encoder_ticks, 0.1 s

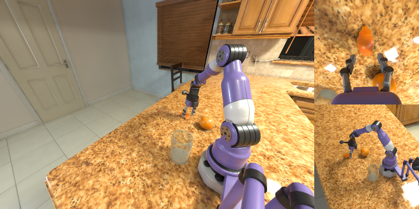R joints 49 28 107 -2 41 -16, 228 -255 35, 7 -5 -100, -53 -85 0, 56. Camera 53 327 433, 51 -70 -49, -81 -59 0
2608,2365,3261,2030,2511,1868,56

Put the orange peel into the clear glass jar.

2608,2389,3266,2030,2482,1866,56
